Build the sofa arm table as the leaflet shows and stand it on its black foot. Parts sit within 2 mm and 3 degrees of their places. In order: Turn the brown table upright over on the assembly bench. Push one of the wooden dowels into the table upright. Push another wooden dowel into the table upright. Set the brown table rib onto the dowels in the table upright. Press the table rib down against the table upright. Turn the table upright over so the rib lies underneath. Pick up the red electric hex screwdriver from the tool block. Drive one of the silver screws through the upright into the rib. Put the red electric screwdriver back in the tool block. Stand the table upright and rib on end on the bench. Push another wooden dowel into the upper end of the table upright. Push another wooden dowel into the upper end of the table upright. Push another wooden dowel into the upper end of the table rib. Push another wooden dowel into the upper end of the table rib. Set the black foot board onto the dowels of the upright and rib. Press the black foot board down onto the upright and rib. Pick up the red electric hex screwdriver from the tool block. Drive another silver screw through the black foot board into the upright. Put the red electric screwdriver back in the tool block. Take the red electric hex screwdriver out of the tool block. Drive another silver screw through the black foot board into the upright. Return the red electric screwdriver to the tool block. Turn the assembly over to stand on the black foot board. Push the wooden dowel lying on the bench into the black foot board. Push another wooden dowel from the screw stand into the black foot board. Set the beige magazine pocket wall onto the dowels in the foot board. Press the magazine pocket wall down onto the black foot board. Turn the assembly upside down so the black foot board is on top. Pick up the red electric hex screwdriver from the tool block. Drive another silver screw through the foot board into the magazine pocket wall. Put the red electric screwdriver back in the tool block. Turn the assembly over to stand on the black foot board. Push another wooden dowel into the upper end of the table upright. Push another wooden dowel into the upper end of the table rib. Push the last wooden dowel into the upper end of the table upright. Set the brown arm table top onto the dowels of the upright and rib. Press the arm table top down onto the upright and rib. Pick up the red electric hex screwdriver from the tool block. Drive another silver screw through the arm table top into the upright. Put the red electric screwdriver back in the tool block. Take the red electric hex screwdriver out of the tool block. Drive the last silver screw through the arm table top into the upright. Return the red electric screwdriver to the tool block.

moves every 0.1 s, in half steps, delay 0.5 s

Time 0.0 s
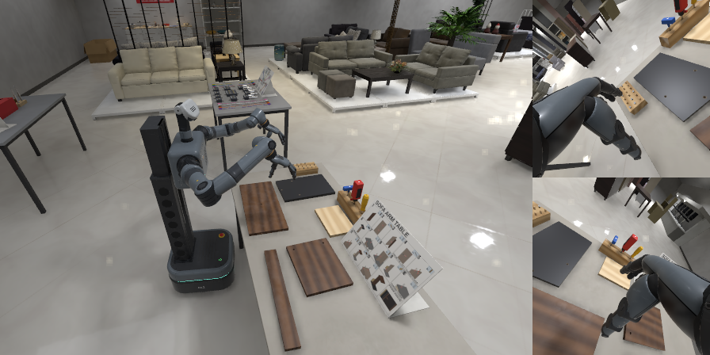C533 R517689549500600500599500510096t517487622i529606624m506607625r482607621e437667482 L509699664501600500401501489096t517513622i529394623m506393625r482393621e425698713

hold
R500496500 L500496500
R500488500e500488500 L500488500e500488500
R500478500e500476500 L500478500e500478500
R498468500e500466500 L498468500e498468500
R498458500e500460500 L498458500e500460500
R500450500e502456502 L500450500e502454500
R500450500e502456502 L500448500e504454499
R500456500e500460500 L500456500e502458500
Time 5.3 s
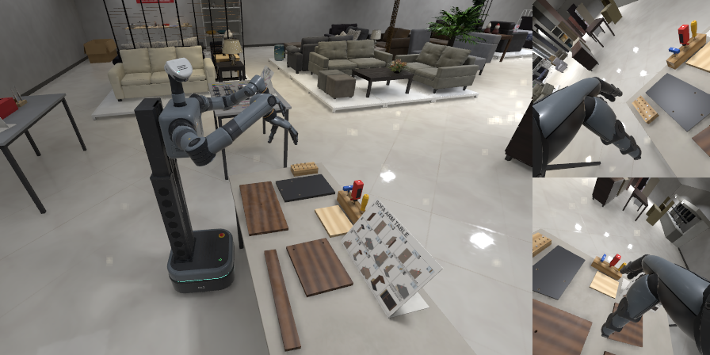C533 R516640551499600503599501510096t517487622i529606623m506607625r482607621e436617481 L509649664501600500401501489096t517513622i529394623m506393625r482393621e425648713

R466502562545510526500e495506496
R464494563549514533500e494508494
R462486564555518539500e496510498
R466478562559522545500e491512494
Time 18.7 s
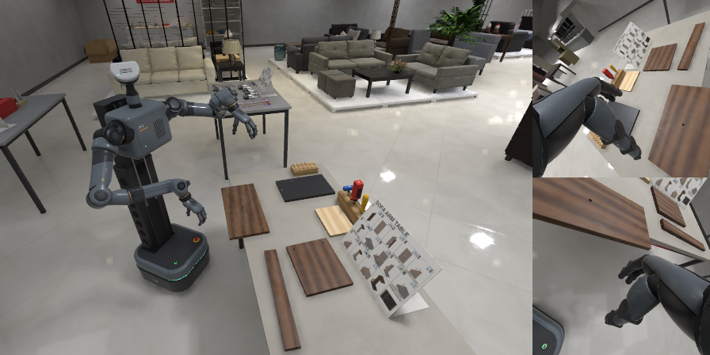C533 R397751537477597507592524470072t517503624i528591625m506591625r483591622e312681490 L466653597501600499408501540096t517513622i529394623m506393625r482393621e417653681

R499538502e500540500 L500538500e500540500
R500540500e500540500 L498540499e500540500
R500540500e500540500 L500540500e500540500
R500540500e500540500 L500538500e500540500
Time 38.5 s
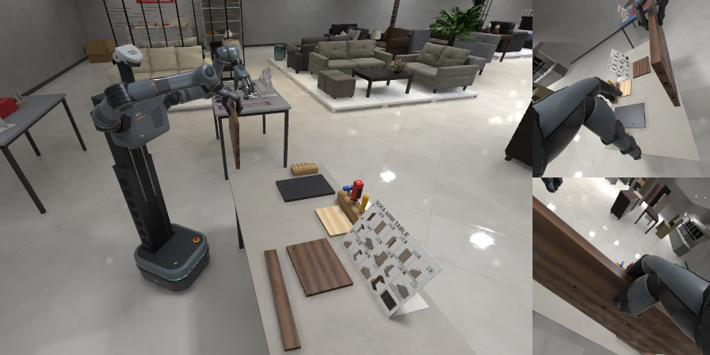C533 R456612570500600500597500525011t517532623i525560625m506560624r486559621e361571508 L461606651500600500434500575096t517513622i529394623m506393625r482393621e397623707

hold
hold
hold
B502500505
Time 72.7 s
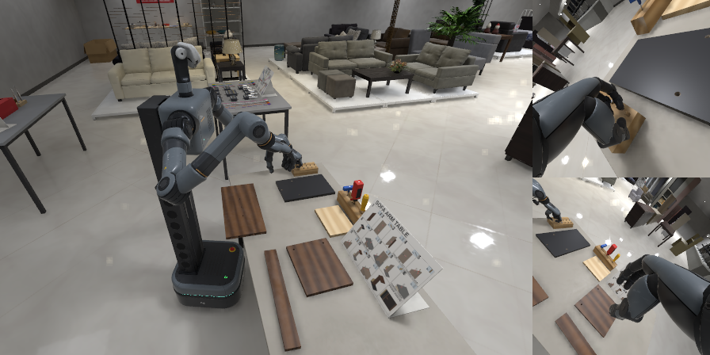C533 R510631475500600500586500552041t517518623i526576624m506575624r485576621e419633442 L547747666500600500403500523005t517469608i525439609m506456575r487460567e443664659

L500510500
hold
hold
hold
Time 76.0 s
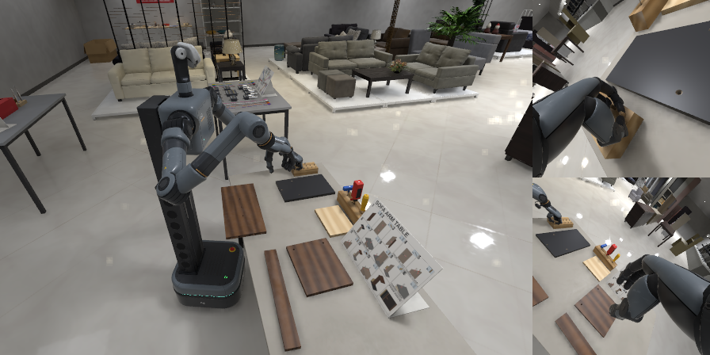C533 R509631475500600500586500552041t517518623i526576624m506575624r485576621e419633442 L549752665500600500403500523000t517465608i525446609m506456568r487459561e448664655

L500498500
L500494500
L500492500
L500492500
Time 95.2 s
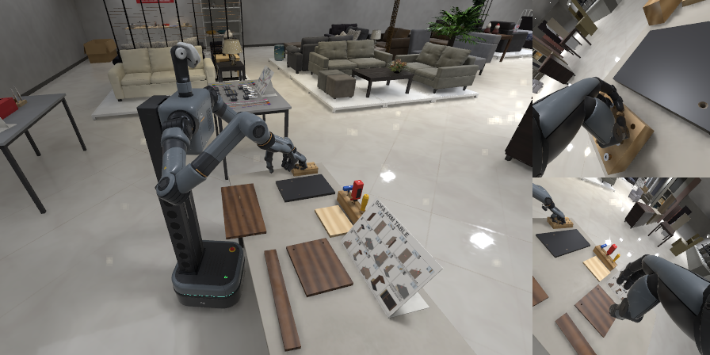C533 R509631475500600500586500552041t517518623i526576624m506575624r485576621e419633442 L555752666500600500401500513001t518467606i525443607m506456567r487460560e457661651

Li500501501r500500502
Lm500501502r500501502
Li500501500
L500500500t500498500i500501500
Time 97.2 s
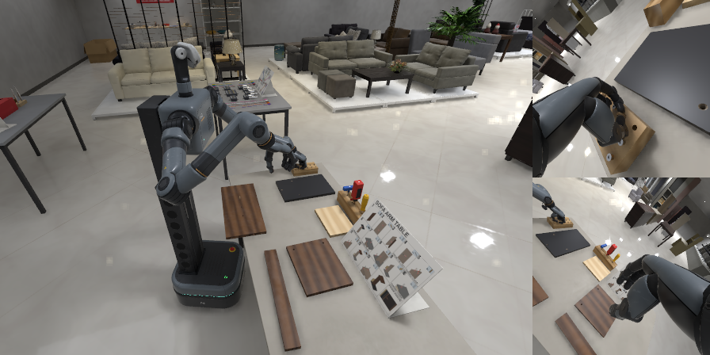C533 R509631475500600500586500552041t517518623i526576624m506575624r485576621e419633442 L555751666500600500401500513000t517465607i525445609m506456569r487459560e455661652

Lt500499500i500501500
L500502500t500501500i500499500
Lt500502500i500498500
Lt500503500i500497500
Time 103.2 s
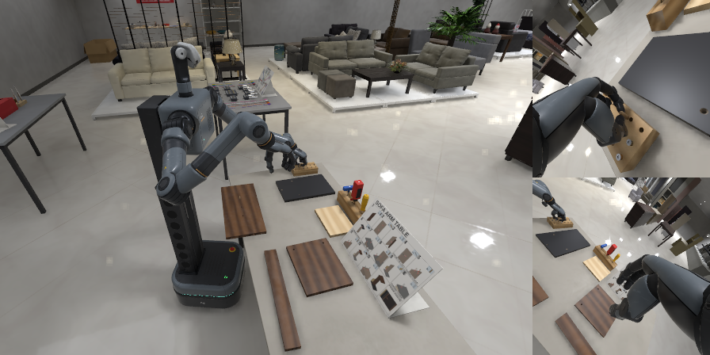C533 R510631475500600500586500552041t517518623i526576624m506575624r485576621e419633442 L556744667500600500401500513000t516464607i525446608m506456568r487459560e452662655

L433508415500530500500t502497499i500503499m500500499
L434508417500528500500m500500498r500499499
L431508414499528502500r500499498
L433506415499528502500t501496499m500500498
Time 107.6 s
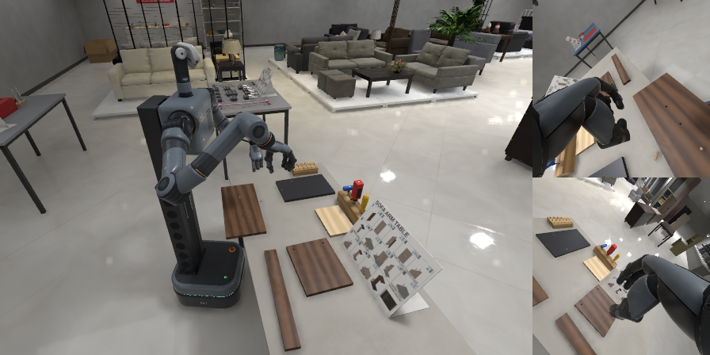C533 R509631474500600500586500551041t517518623i526576624m506575624r485576621e417633442 L481696575500600500477500597008t517471608i525437609m506456575r487460567e422665667

B439501480
R502500501 B440501479
B444501480
B450501483
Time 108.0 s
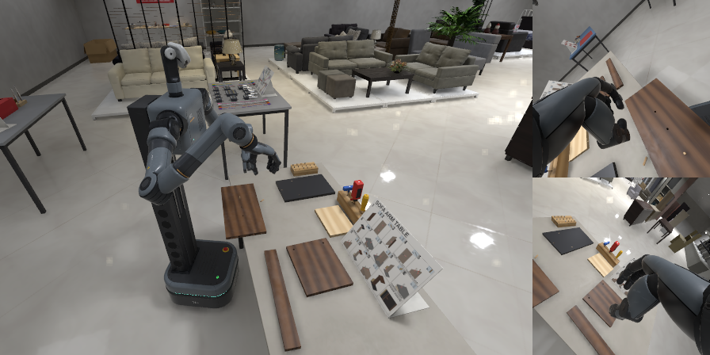C533 R486631471500600500588500547041t517518623i526576624m506575624r485576621e394633443 L463696572500600500481500598008t517471608i525437609m506456575r487460567e409665667

R504502501 B459501486
B471500491
B485500497
hold
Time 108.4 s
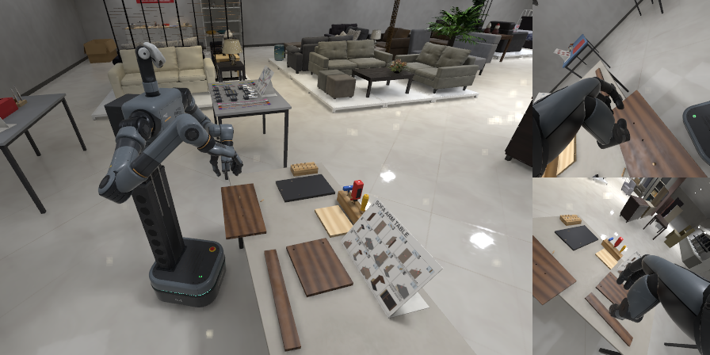C533 R453630468500600500591500542041t517518623i526576624m506575624r485576621e360633446 L436696571500600500487500599008t517471608i525437609m506456575r487460567e389665668

hold
hold
hold
hold
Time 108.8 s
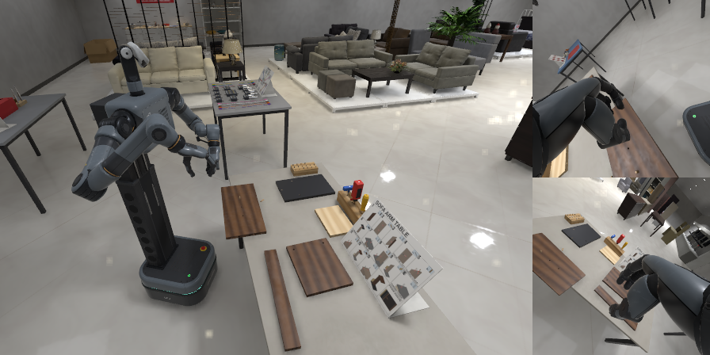C533 R436630467501600500592499539041t517518623i526576624m506575624r485576621e343633448 L422695571501600500490500600008t517471608i525437609m506456575r487460567e378665670

hold
L502500501
hold
hold
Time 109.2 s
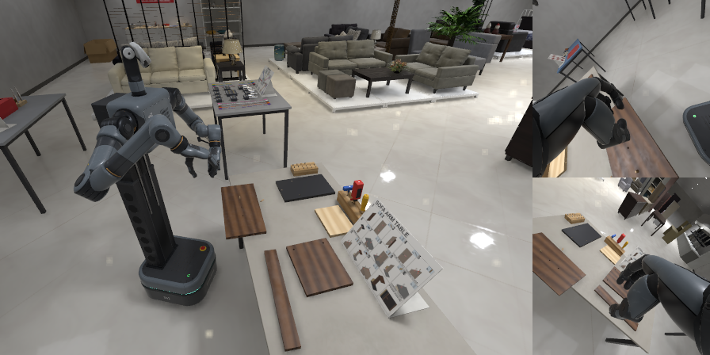C533 R439631467500600500592500539041t517518623i526576624m506575624r485576621e343633448 L424696571500600500490500600008t517471608i525437609m506456575r487460567e379665670

hold
R497502501 L497502501
R497510501e500512500 L497512501e500512500
R500524500e500526500 L500526500e500526500
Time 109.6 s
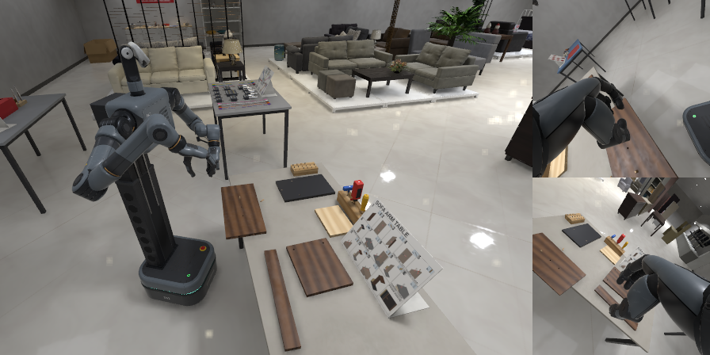C533 R438631467500600500592500539041t517518623i526576624m506575624r485576621e343633448 L424696571500600500490500600008t517471608i525437609m506456575r487460567e379665670

R503538499e500536500 L503536499e500538500
R503548499e497542501 L503546499e498540499
R500550500e496546502 L500550500e497540501
R497544501e499544502 L497544501e497540501
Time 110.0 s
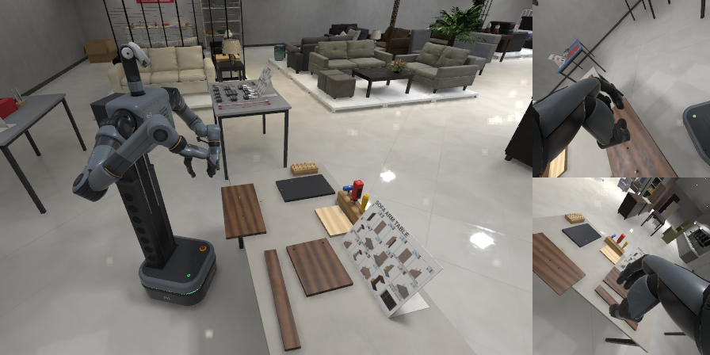C533 R437632467500600500592500539041t517518623i526576624m506575624r485576621e343634448 L423697571500600500491500600008t517471608i525437609m506456575r487460567e379666670

R497538501e500540500 L499538502e500540500
R500538500e500538500 L502538501e500540500
R502540501e500538500 L502540501e500540500
R500540500e500540500 L500540500e500540500
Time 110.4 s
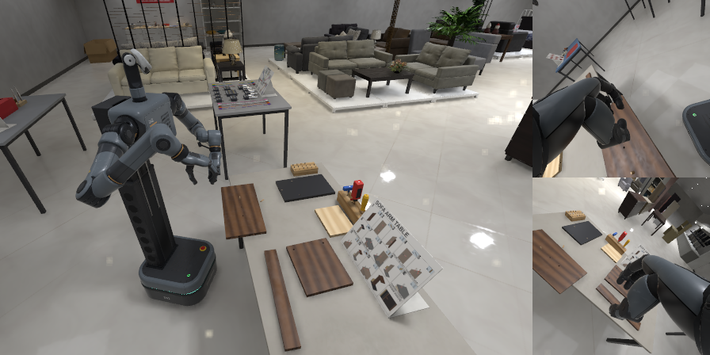C533 R438642467500600500592500539041t517518623i526576624m506575624r485576621e343643448 L424707571500600500491500600008t517471608i525437609m506456575r487460567e378674670

R500538500e500540500 L498540499e502540501
R500538500e501540498 L498538499e503540499
R500538500e500540500 L500538500e501542498
R500540500e500542500 L502540501e500542500
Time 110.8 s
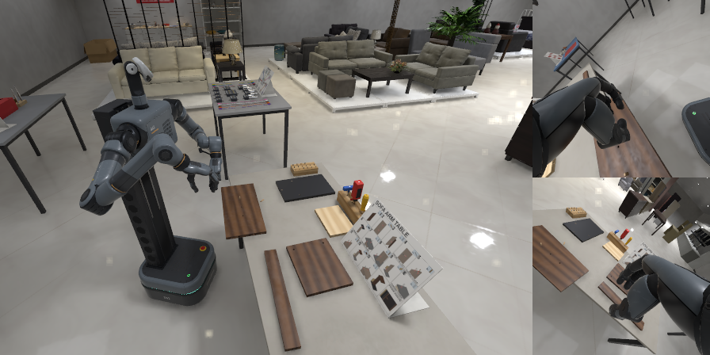C533 R437649467500600500592500539041t517518623i526576624m506575624r485576621e342650448 L424714571500600500490500600008t517471608i525437609m506456575r487460567e378681670

R500542500e500542500 L500542500e500542500
R500538500e500540500 L500538500e500540500
R500528500e504534498 L500528500e503538499
R500516500e504522498 L500516500e504526500
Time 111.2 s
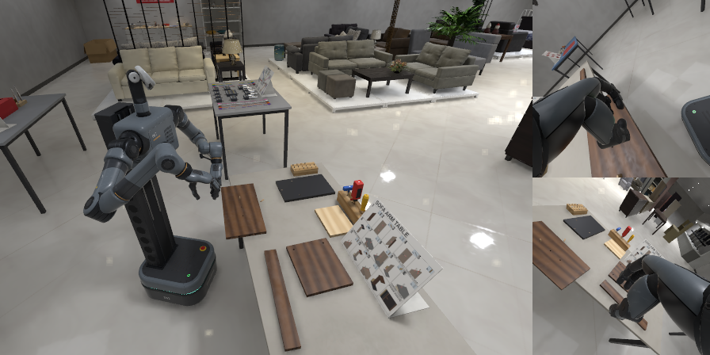C533 R437659467500600500592500539041t517518623i526576624m506575624r485576621e343661448 L424724571500600500490500600008t517471608i525437609m506456575r487460567e378692670

hold
hold
hold
hold
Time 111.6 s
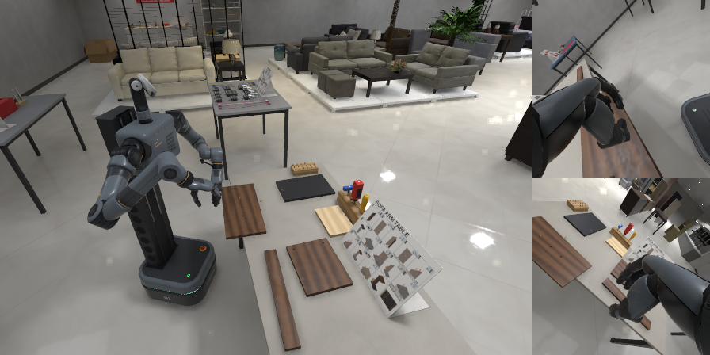C533 R438667467500600500592500539041t517518623i526576624m506575624r485576621e343669448 L424732571500600500490500600008t517471608i525437609m506456575r487460567e378701670

hold
E492498
E468490
E438481
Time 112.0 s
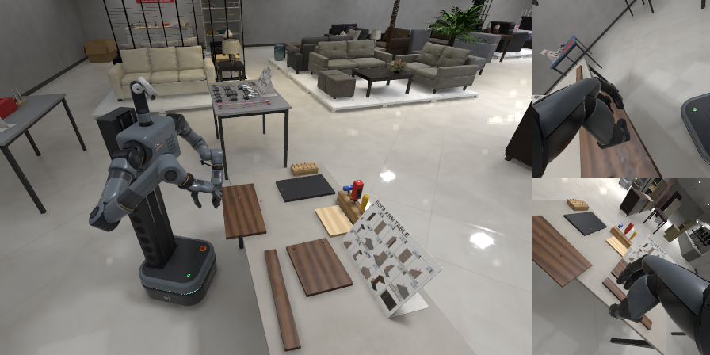C533 R438668467500600500592500539041t517518623i526576624m506575624r485576621e343670448 L424733571500600500490500600008t517471608i525437609m506456575r487460567e379702670

E417474
E415473
E436480
hold
hold
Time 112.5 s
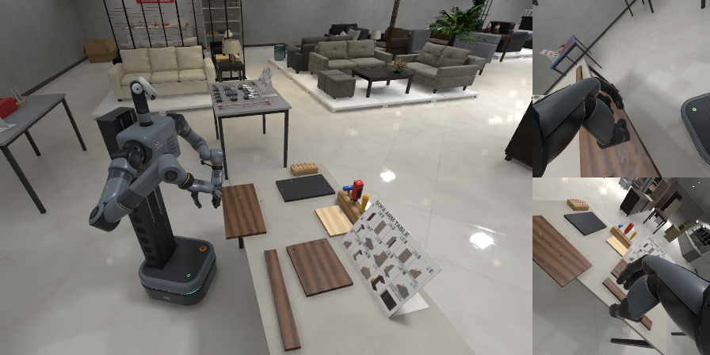C533 R438668467500600500592500539041t517518623i526576624m506575624r485576621e343670448 L424733571500600500490500600008t517471608i525437609m506456575r487460567e379702670

hold
hold
hold
hold
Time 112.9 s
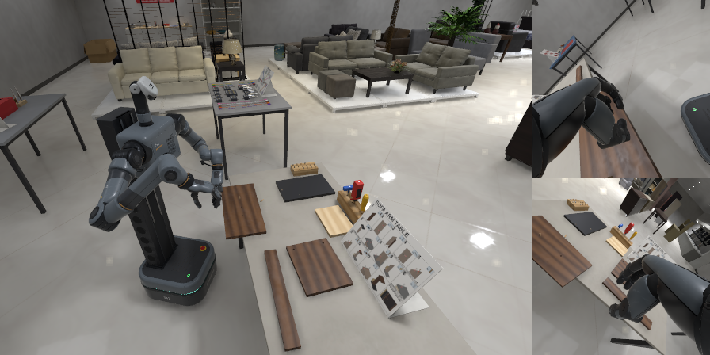C533 R438668467500600500592500539041t517518623i526576624m506575624r485576621e343670448 L424733571500600500490500600008t517471608i525437609m506456575r487460567e379702670

L506504501500498502500
L537522507503490512500
L573542511503482523500
L591550517503476525500
L594548520503472523500
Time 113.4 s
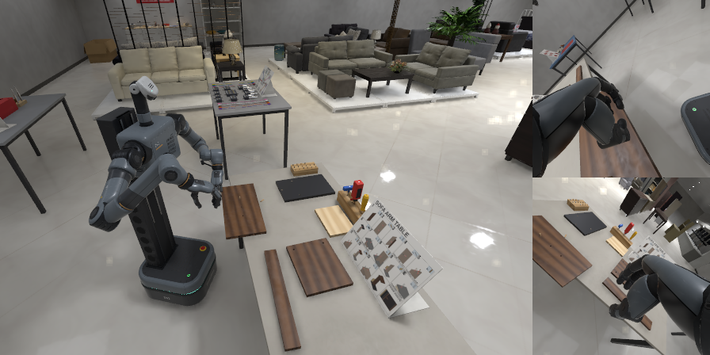C533 R438668467500600500592500539041t517518623i526576624m506575624r485576621e343670448 L424733571500600500490500600008t517471608i525437609m506456575r487460567e379702670

L594540523504468521500
L593534527504466517500
L595530532503464512500
L597526534501462510500
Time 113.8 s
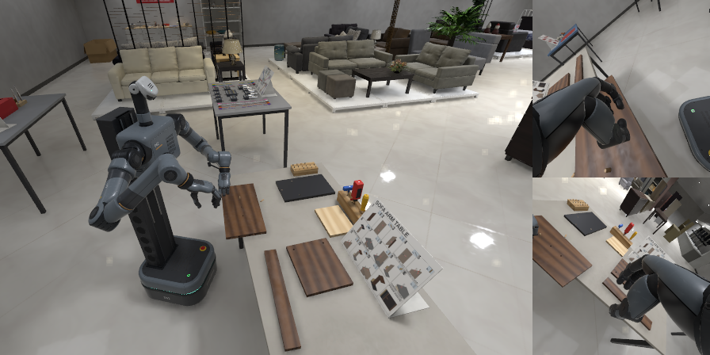C533 R437668467500600500592500539041t517518623i526576624m506575624r485576621e343670448 L434739573489599501481497598008t517471608i525437609m506456575r487460567e383703667

L596522536501462508500
L594516536501462506500
L592510537500462502500
L590506539498462500500
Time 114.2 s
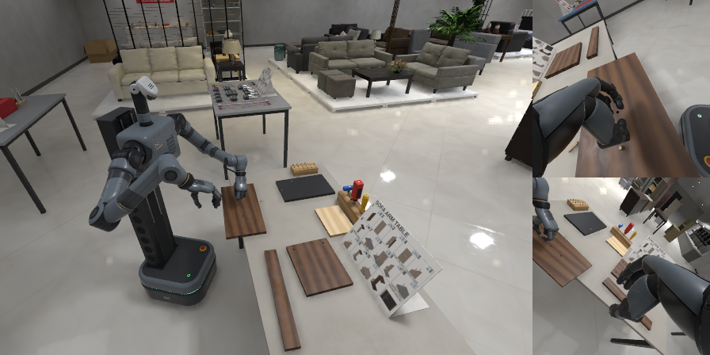C533 R437668467500600500592500539041t517518623i526576624m506575624r485576621e343670448 L457749579472596497456490589008t517471608i525437609m506456575r487460567e393703660

L588500539496462498500
L584500538497464496500
L561518530498474498500
L536532518498484498500
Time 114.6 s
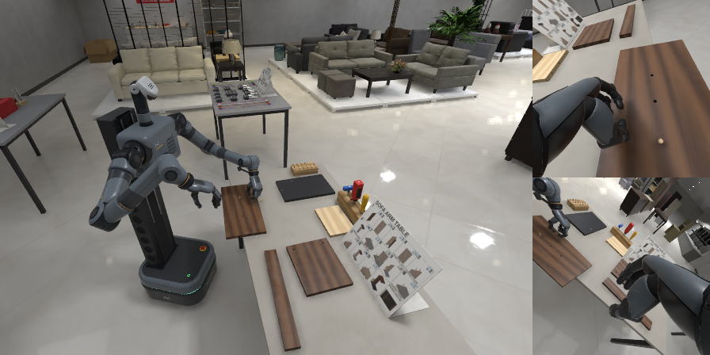C533 R438668467500600500592500539041t517518623i526576624m506575624r485576621e343670448 L478752587468594488433486573008t517471608i525437609m506456575r487460567e400702655

L515524508500492496500
L504508502
hold
hold
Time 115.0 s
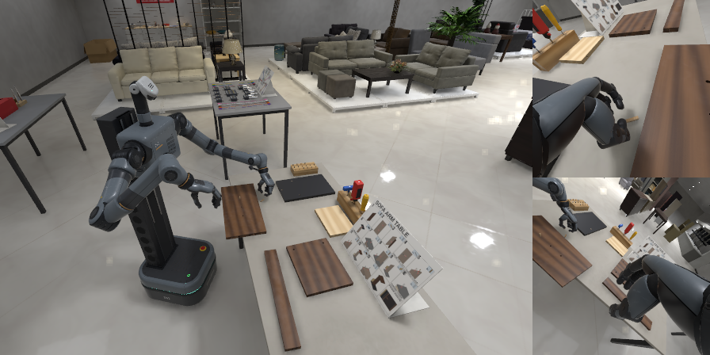C533 R438668467500600500592500539041t517518623i526576624m506575624r485576621e343670448 L495754595473594478417488554008t517471608i525437609m506456575r487460567e406701651

L493504495500496500500
L483508488500492500500
L478510485500492500500
L477512487500492500500
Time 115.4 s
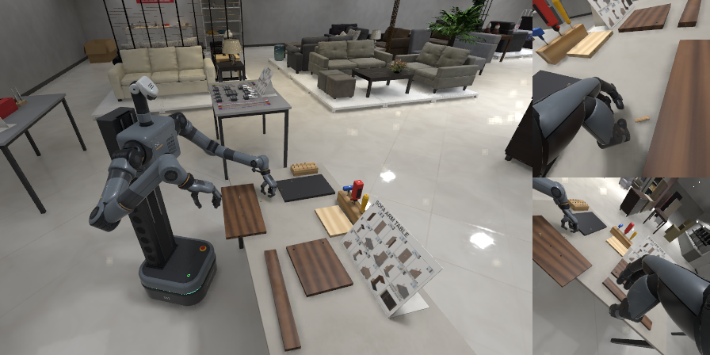C533 R438668467500600500592500539041t517518623i526576624m506575624r485576621e343670448 L497757595475594477415489551008t517471608i525437609m506456575r487460567e406701650

L481512488500494500500
L485512490500494500500
L491510495
L496510498
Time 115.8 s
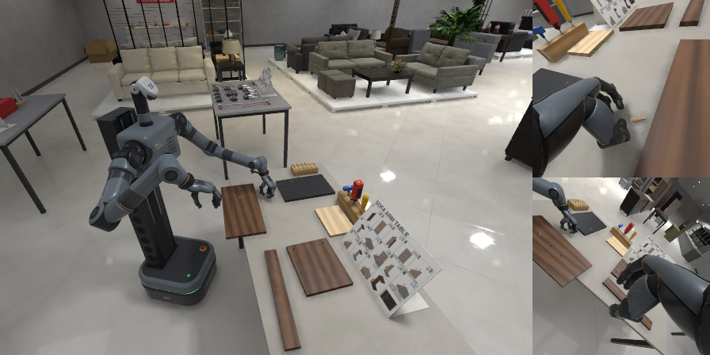C533 R438668467500600500592500539041t517518623i526576624m506575624r485576621e343670448 L494759593476594476412489547008t517471608i525437609m506456575r487460567e402703650

L500510498
L500510500
L500510500
L500508500
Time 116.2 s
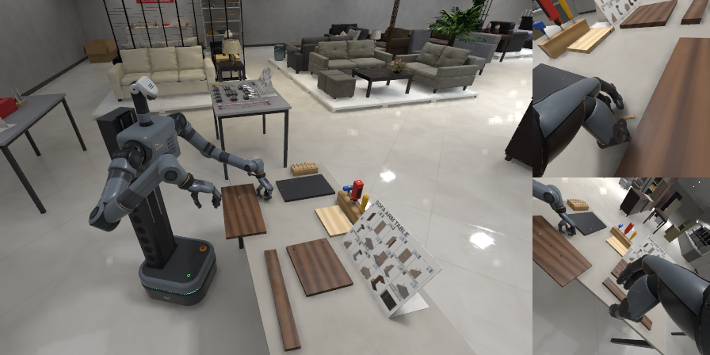C533 R438668467500600500592500539041t517518623i526576624m506575624r485576621e343670448 L491761591477594475411489543008t517471608i525437609m506456575r487460567e399705650

L498504500
L498504500
Li500499500
hold
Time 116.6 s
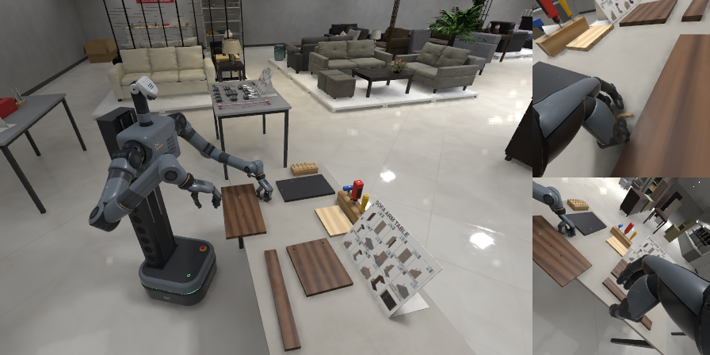C533 R438668467500600500592500539041t517518623i526576624m506575624r485576621e343670448 L491763591477594475411489543008t517471608i525437609m506456575r487460567e399706650

hold
L498502502i500499501
Lt500497500i500501501
Lt500495500i500504501
hold
Li500505500
Lt500498500i500505500
Lt500498500i500505500
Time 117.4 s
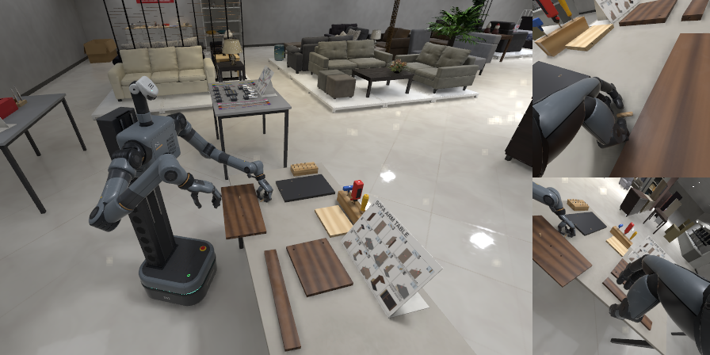C533 R438668467500600500592500539041t517518623i526576624m506575624r485576621e343670448 L491764591477594475411490544008t517470608i525437608m506456575r487460567e399706649

Lt500498500i500505500
Lt500497500i500505500
R500500500 Lt500501500i500501500
L500502500t500499499i500501499m500500499r500500499
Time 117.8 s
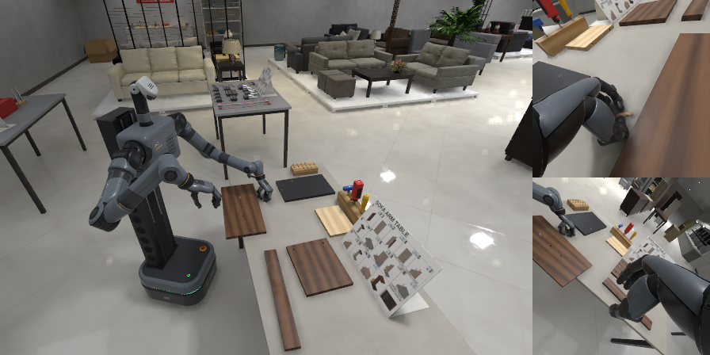C533 R437668467500600500592500539041t517518623i526576624m506575624r485576621e343670448 L491764591477594475411490543001t517466608i525442609m506456575r487460567e399706649

Lt500497498i500502497m500500497r500500497
hold
Li500503499m500500497r500500497
Lm500500497r500500497
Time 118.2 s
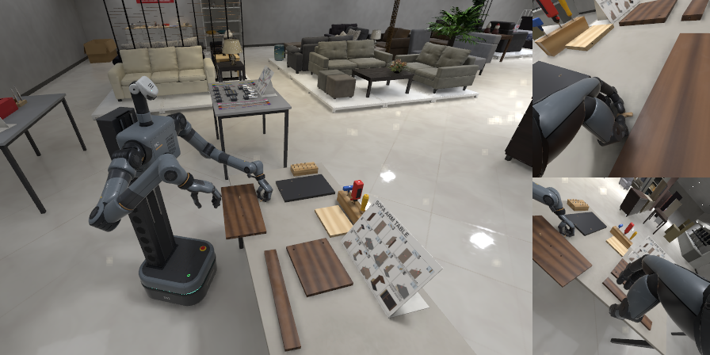C533 R437668467500600500592500539041t517518623i526576624m506575624r485576621e343670448 L491764591477594475411489543000t517465608i525446609m506456575r487460567e399706649

Lt500498500i500502500m500500497r500500497
Li500502499m500500497r500499498
hold
Lt501497499i500503499r500499499
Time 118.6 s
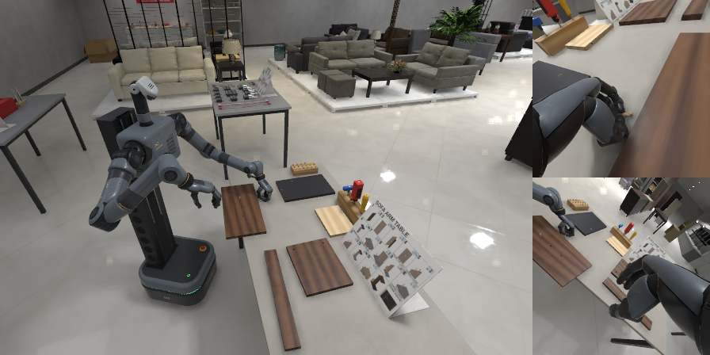C533 R437668467500600500592500539041t517518623i526576624m506575624r485576621e343670448 L491764591477594475411489543000t517464607i525446608m506456572r487460564e399706649

Li500503498m500500499r500499499
Lt501496499i500504498m500500498r500499498
hold
hold
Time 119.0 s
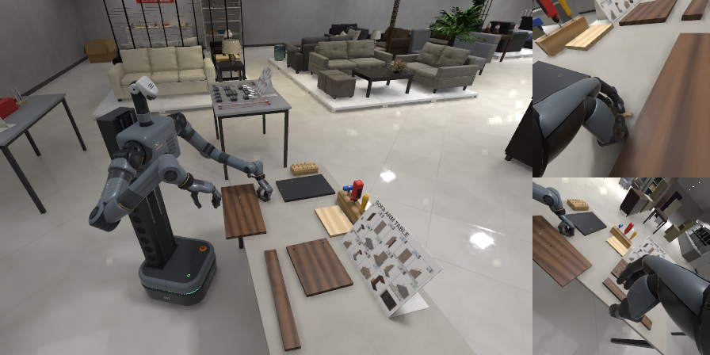C533 R437668467500600500592500539041t517518623i526576624m506575624r485576621e343670448 L491764591477594475411489543000t517464607i525446609m506456568r487459561e399706649

L500496500m500500499r500500499
L500490500
L500486500t500498499i500503499
L500486500i500502499m500500501r500500501
